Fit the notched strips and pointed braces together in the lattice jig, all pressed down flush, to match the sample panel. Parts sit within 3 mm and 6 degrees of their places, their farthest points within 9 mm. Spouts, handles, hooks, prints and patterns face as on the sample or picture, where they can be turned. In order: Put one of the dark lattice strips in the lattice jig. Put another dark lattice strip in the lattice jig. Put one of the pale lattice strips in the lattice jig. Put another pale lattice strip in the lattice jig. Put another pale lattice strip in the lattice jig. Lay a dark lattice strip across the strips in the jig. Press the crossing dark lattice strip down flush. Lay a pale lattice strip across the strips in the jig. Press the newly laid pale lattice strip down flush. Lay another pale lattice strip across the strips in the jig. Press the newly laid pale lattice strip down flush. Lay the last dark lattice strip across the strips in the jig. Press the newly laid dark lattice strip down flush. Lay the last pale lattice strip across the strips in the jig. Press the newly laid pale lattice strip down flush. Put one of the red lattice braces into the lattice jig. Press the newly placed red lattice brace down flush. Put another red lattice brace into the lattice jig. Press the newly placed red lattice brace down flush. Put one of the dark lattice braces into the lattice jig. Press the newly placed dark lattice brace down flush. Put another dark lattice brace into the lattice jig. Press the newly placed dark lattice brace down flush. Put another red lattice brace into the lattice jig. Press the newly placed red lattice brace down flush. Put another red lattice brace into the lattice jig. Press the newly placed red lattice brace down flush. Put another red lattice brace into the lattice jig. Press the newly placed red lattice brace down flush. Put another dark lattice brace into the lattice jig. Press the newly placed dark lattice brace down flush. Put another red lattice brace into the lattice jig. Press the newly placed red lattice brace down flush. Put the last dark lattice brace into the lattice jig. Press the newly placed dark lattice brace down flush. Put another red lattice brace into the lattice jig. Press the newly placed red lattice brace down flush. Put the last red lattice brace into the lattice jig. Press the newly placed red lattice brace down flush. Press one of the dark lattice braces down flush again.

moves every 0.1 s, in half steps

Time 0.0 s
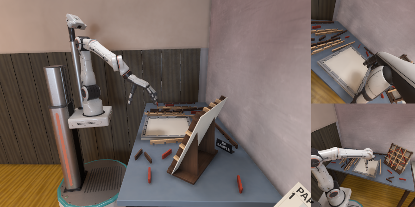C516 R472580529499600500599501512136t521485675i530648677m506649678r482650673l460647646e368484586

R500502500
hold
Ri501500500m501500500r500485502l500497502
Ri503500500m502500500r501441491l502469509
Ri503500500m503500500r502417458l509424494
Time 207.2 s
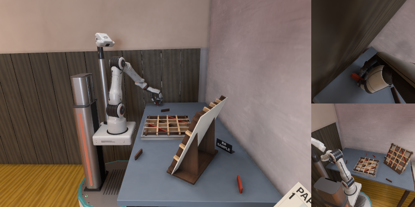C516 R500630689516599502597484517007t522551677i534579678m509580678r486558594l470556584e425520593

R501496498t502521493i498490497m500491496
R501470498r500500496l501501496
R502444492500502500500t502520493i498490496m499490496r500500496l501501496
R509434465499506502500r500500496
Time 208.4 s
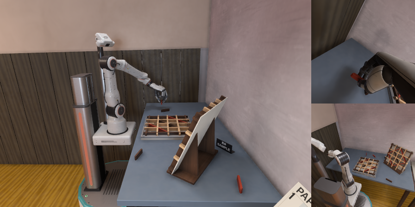C516 R511615649514599500599486491005t522552677i534578678m509578678r486559580l469559573e413518568

R527502398500520500500
R527504398498520499500
R529504398498520499500
R529504398498520499500
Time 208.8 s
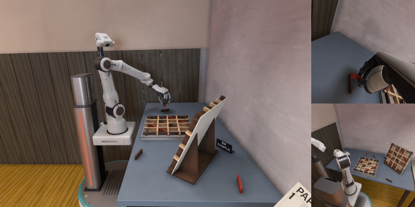C516 R516615630513599500597487479005t522552677i534578678m509578678r486560580l469560573e406519563

R530502394498520499500
R529502398498520501500
R530502396498520499500
R528504394498520499500
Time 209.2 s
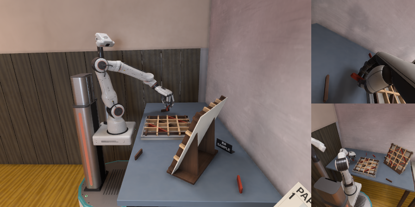C516 R523615605512599498593489464005t522552677i534578678m509578678r486560580l469560573e399520563

R528502396498520499500
R530502396498520499500
R530502396498520499500
R530502396498520499500
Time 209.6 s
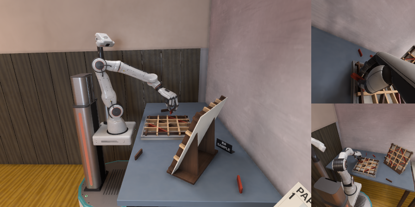C516 R529615583510599498587490451005t522552677i534578678m509578678r486560580l469560573e398520568

R529502398498520499500
R530504396498520499500
R530502396499520498500
R530502396499522498500
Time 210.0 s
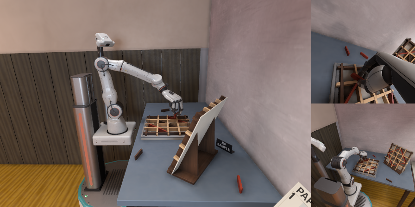C516 R536615561509600497579491439005t522552677i534578678m509578678r486560580l469560573e403519573

R529502398498520499500
R527504399498520499500
R526504403498518499500
R521514429498514499500
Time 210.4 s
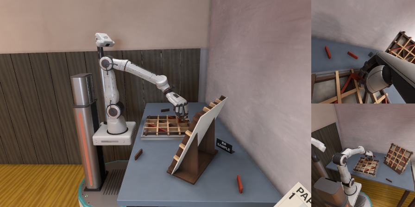C516 R541615539508600497570492429005t522552677i534578678m509578678r486560580l469560573e413518574

R513524460496508499500
R505520483496504499500
R501508496
hold
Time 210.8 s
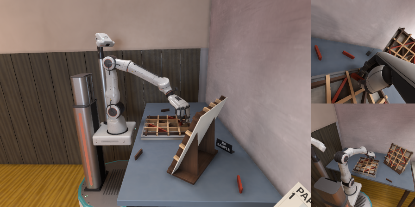C516 R543618534508600496567491426005t522552677i534578678m509578678r486560580l469560573e417518574

R500504500
hold
R501504498501504498500
R501506498502506499500
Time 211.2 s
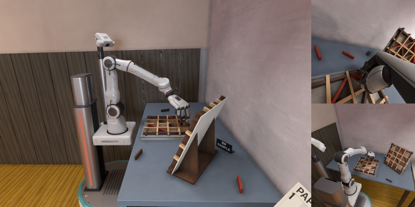C516 R543618534509599496566491425005t522552677i534578678m509578678r486560580l469560573e417518574

R501510498502502499500
R499512498502500499500
R497510497t503521493i498491497m500491496r500501499
R497506497
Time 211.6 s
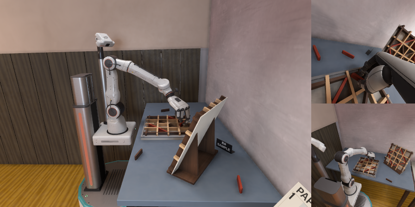C516 R543620533510599497565492425005t522552677i534578678m509578678r486560579l469560572e418518574

R500506500497500503500
R501508502494500507500
R503512503492500506500
R503516503495500505500
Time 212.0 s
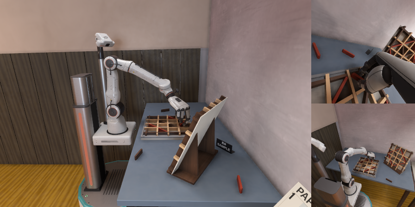C516 R543621533506600494565491425005t522552677i534578678m510579678r486561579l469560572e420518573

hold
hold
R502508501
hold
hold
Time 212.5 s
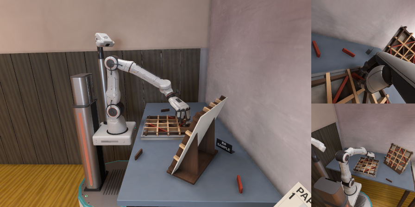C516 R543622533505600493566491425005t521552677i534578678m510579678r486561579l469560572e421518573

R504508501499500504500
R504512501498500508500
R504510501498500508500
R500508500
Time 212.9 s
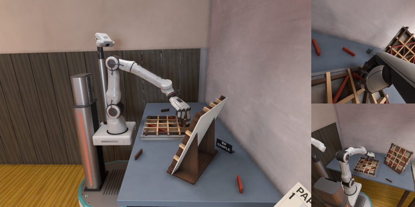C516 R543623533502600492566493425005t521552677i534578678m510579678r486561579l469560572e423518573

R499508498
hold
R501508496
R502508499
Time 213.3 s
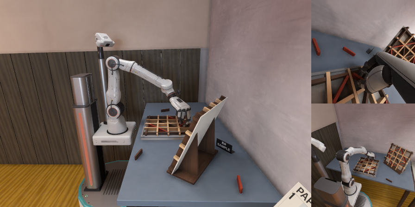C516 R543623533501600492566493425005t522552677i534578678m510578678r486561579l469560572e423518573

hold
hold
hold
R500502500
hold
hold
hold
R500502500t504521492i498492497
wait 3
Rt503515495i499494498m499493497
Rt501504499i500498499m500498499
Rt500499500i500501500m500501500
Rt500499500i500502500m500502500
Rt500499500i500502500m500502500
Rt500498500i500502500m500502500
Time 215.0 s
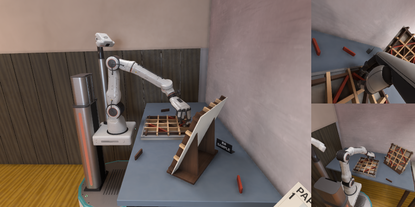C516 R543623533501600492566493425010t522549677i534580678m510581678r486561579l469560572e423518573

Ri500502500m500502500
hold
R500498500t500501500i500502500m500502500r500499502l500499502
R500484500m500502500
R501472498501500498500r500498506l501497503
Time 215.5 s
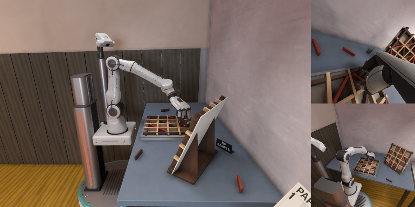C516 R543621533501600492566493425013t521549677i534583678m510584678r486560581l468559574e423518573

R500468494502500494500r500499505l501499504
R501474488503500490500m499500500r500499504l502496505
R506488479r500499503l501499507
R507502473r500500503
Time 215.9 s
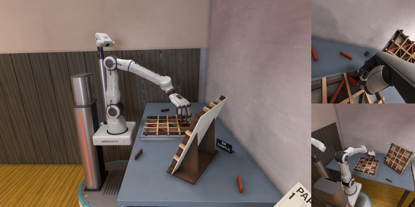C516 R544616531506600493565491425013t521549677i534583678m509584678r486558587l470555580e419518573

R505512483r500500503l500501504
R499518496r500500503l500500502
R499518502r500500503
R499518502r500500503l501500501
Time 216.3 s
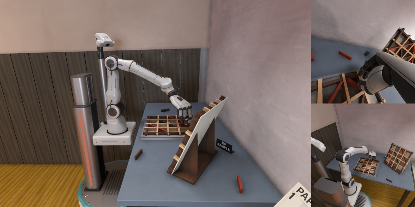C516 R545618529506600493566491425013t521549677i534583678m509584678r486558591l469556584e421518573

R498522501
R498524499r500499502
R498524501
R497524503
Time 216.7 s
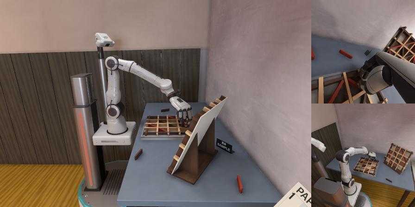C516 R545621529506600493566491425012t521550676i534583678m509584678r486557593l470556585e422518573

hold
Rt502497501
hold
hold
R499506498t502495502
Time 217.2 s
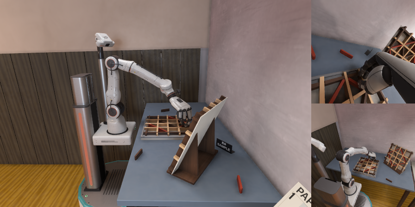C516 R544621530506600493566491425011t521552676i534583678m509584678r486557594l470556585e422518573

R498492499
R496476514500502500500t502495502
R491462533500504500500t500499500
R483472564500506500500t499502499
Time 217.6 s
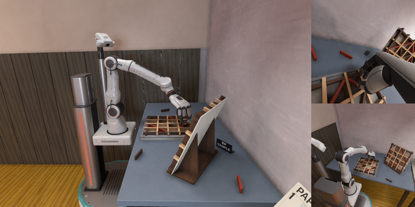C516 R543616533506600493564491424015t523547678i534583678m509584678r486557594l470556585e419518573

R478492591499510502500
R475504603499512502500
R474504605501510502500
R472504606503510503500
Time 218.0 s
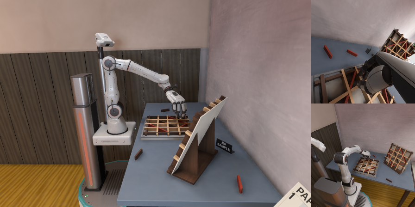C516 R538615553505600492558490419013t522549677i534583678m509584678r486557594l470556585e415518574

R472504604503510503500
R474504605503510503500
R474504607503512503500
R474504607503512503500
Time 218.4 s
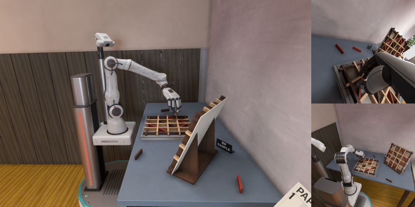C516 R533615576505600492551490414013t522549677i534583678m509584678r486557594l470556585e417518574

R474504607503510503500
R474504607503510503500
R472504606503510503500
R472504606503510503500
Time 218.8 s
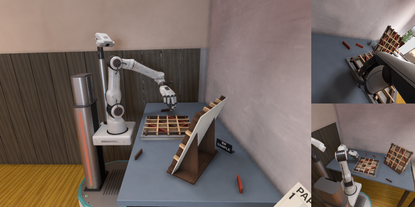C516 R527615599505600491544490411013t522549677i534583678m509584678r486557594l470556585e424518578

R474504605503510503500
R474504605503512505500
R474504607503512503500
R475504603503510503500
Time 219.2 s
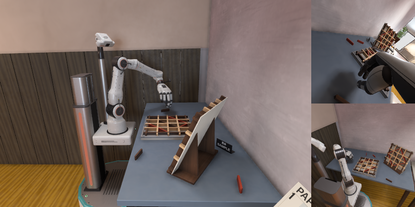C516 R521615621504600491536491407013t522549677i534583678m509584678r486557594l470556585e432520588

R475510595503508503500
R484530562503506503500
R493546527
R498534506
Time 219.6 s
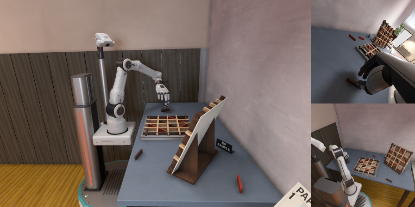C516 R518620635502600492531491405013t522549677i534583678m509584678r486557594l470556585e437523597

hold
hold
hold
hold
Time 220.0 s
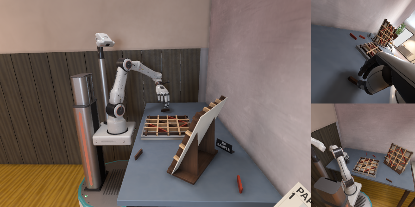C516 R518621635502600493532492405013t522549677i534583678m509584678r486557594l470556585e437523597

R500514500
R500526500
R499532498
R499530498
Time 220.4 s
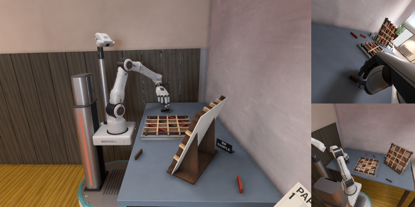C516 R518625635502600493532492405013t522549677i534583678m509584678r486557594l470556585e438524598

R500526500
R500520500
R499512498
hold
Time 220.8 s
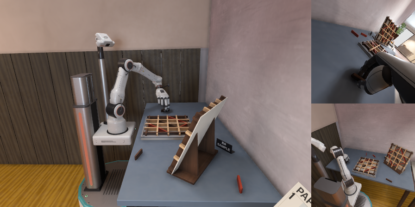C516 R518630635502600493532492405013t522549677i534583678m509584678r486557594l470556585e439525599

hold
R500500500
Rt500503500i500497500m500497500
Rt500505500i500495500m500494500
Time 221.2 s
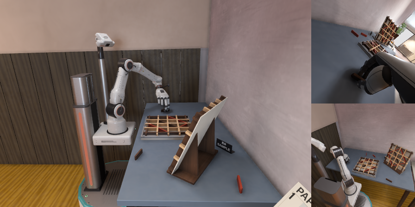C516 R518629635502600493532493405012t522550677i534583678m509583678r486557594l470556585e439525599

Rt500505500i500495500
Rt499500500m500498500
Rt500508497i499497498m500497498r500500499l500500499
Rt501516494i498494497m500494496r500500496l500500496
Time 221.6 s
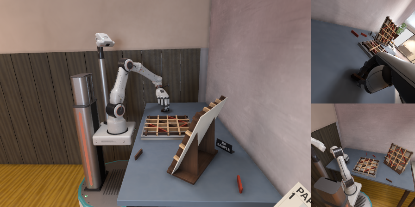C516 R518629635502600493532493405007t521551677i534579678m509580679r486557593l470556584e439525599

R499498498t502522492i498492496m499491495l501500496
R499470496t502520493i498491497r500500496l501501496
R501442490r499500496l501501496
R503432464501496498500r499500496
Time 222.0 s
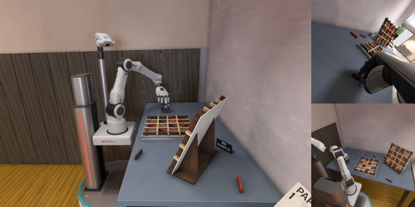C516 R518623634502600493532493405005t521553676i534580678m508580678r486557588l470557579e437523597

R506442431501490498500m500491496r500501496l500501497
R508466407501486498500r500501496l500501497
R511490395501486498500
R510502391499486498500r500501496l500501497
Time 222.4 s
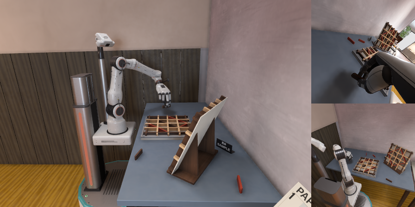C516 R520615616503600494540494409005t521553676i534579678m509580678r486558583l470558575e427519583

R510502393499486498500
R509502389499484498500
R508502390499484498500r499502499l500501499
R510502391499486498500
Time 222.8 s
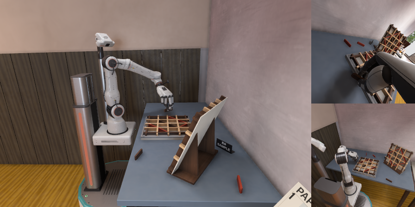C516 R522615593504600496551494414005t521553676i534579678m509580678r486559580l469559573e414518572

R510502391499486496500
R510502391499486496500r500502499
R508500390497486497500
R510500393497486497500
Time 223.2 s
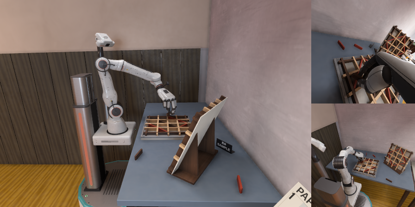C516 R524615570505600497560495420005t521553676i534579678m509580678r486561579l469560572e402519570

R510504401499486496500
R507514427499490496500
R502524453497496497500
R501520480
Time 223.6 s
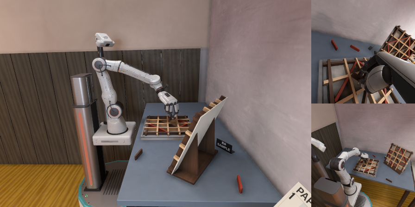C516 R526617554507600498566494425005t521553676i534579678m509580678r486561579l469560572e398520573

hold
hold
hold
hold
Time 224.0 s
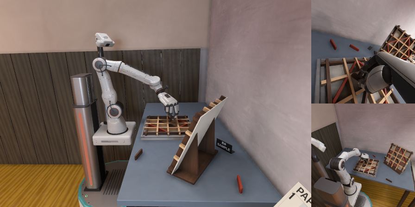C516 R526618553507600497566493425005t521553676i534579678m509580678r486561579l469560572e399520573

hold
hold
R500502500
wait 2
R500504500
R498508499501502498500
R499510498503502497500
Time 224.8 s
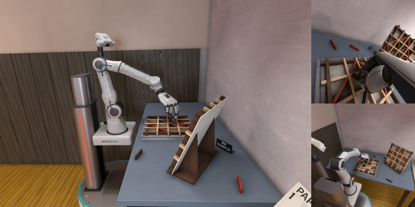C516 R526618553507600497566493425005t521553676i534579678m509580678r486561579l469560572e399520573

R499512498
R497510497
R497508497
R500506500497500503500
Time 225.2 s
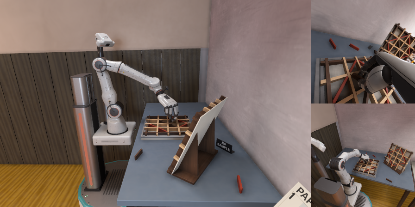C516 R525620553509600498565493424005t521553676i534579678m509580678r486561579l469560572e398520573

R503510503494500507500
R503512503494500507500
R501516502495500505500
hold
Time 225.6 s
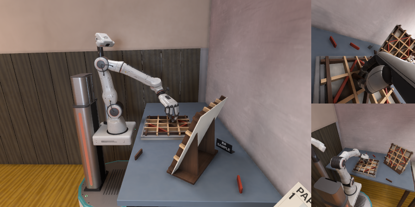C516 R526622553505600494565492425005t521553676i534579678m509579677r486561579l469560572e402519573

R500512500
hold
hold
R500502500
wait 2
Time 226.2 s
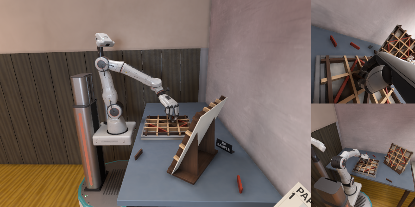C516 R526622553504600494565492425006t521553676i533580678m509580678r486561579l469560572e403519573

hold
Rt502516495i498492497m499492497
Rt501507498i499497499m500497499
Rt500499500i500501500m500501500
Rt500499500
Rt500498500i500502500m500502500
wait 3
Ri500501500m500501500r500498506l501497504
R500490500t500499500r500498505l500498504
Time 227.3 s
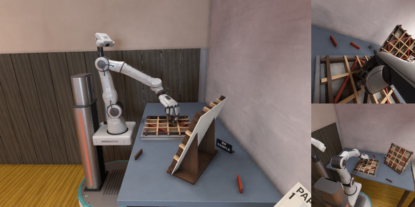C516 R526622553504600494565492425011t521550676i533583678m509583678r486560583l469558575e403519573

R499476498m500501500r500497509l501497507
R499468496r500499506
R503470490499500498500r500500505l501500502
R505484481r500500503l500500502
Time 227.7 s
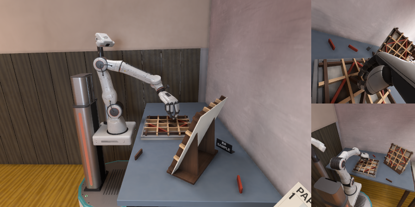C516 R526616552506600493565491425012t521550676i533583678m509583678r486558590l469556580e400520573

R510498472r500500503l500500502
R508512477
R502518492r500499502l501500502
R498520501l501500502
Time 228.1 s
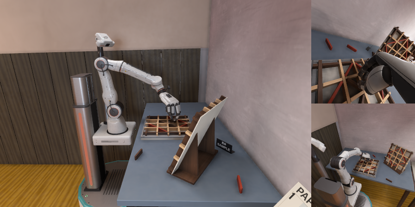C516 R527617548505600493565492425012t521550676i533583678m509583678r486558593l470556583e402519574

R498518501l501500502
R500522500
R500524500t502498501
R498526501
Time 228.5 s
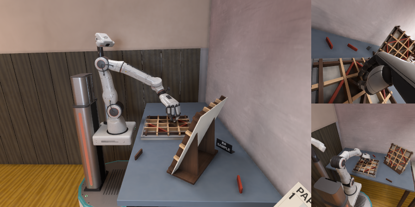C516 R527620548506600493565491425012t520550676i533583678m509583678r486557593l470556584e403519574

R495526503
R495520503
Rt502497501
hold
Rt502495502
hold
